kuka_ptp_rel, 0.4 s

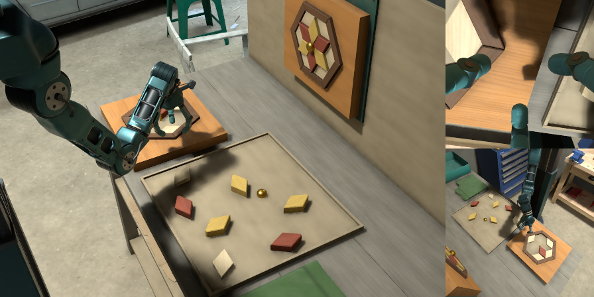R joints -32 23 102 25 -92 147, 445 278 102, 1 0 -100, -30 -95 0, 61, tips 0 -39 152, 34 19 153, -34 19 152. Torso joints 695. Base. Camera 43 -1060 1098, 31 72 -62, 90 -43 -6

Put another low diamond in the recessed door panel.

PTP_REL {A1 13.72, A2 -9.82, A3 15.11, A4 2.89, A5 -6.32, A6 -0.75}
GRIP(61.5)
